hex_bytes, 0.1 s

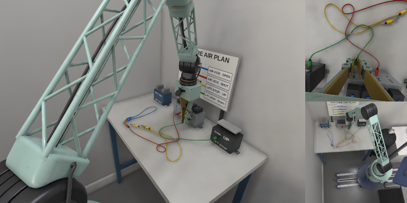R 188 579 836, 2 100 1, -53 0 85, 13. Camera 1485, 0 48 88, 100 0 0

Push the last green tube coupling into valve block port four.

7E48057FE800800800F4D
